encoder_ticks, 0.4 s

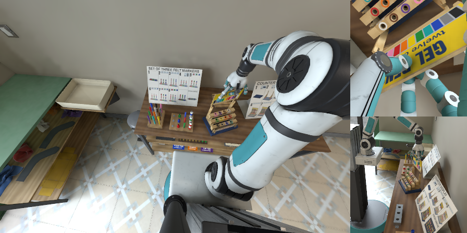R joints 11 12 109 1 57 -35, 541 -87 294, 4 1 -100, 92 39 4, 1, tips 0 -7 146, 89 -29 145, 6 7 147, -6 7 148, -91 -30 145. Torso joints 693. Base. Camera 9 193 844, 51 5 -86, 10 -99 0
2173,2181,3286,2065,2701,1652,1,0,-7,146,89,-29,145,6,7,147,-6,7,148,-91,-30,145,693,0,0,2048

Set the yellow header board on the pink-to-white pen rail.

2176,2185,3292,2067,2686,1642,0,0,7,136,89,-29,146,-6,-6,136,5,-7,137,-91,-30,145,693,0,0,2048
